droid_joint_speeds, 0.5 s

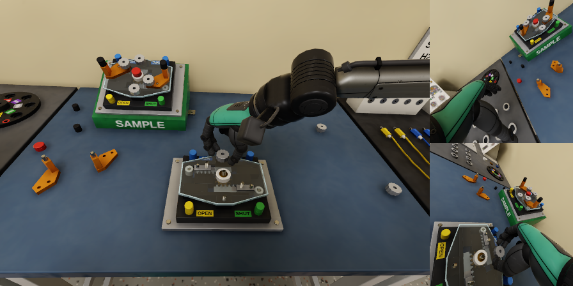R joints 143 65 -129 133 78 -46 37, 453 -134 69, 3 1 -100, 82 58 2, 30, tips 15 25 124, 23 69 125, 6 70 125, -10 40 66, -21 39 59. L joints 56 84 -24 116 83 -76 20, 496 346 154, 0 0 -100, -99 17 0, 96, tips 15 12 123, 21 -106 124, 4 -106 125, -13 -107 122, -28 -104 102. Torso joints 180. Base. Head -16 32. Camera 175 -24 379, 69 -23 -69, -26 -96 6

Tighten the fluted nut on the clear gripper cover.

[-0.95, -0.06, 0.96, -0.64, 1.33, -0.50, -2.55, 0.69, 0.000, 0.000, 0.000, 0.000, 0.000, 0.000, 0.000, 0.000, 0.000, 0.000, 0.000, 0.000, 0.000, 0.000, 0.000, 0.02, 0.01, -0.01, 0.00, 0.01, 0.00, 0.00, 0.00, 0.000, 0.000, 0.000, 0.000, 0.000, 0.000, 0.000, 0.000, 0.000, 0.000, 0.000, 0.000, 0.000, 0.000, 0.000, -0.002, 0.000, 0.000, 0.000, 0.00, 0.00]
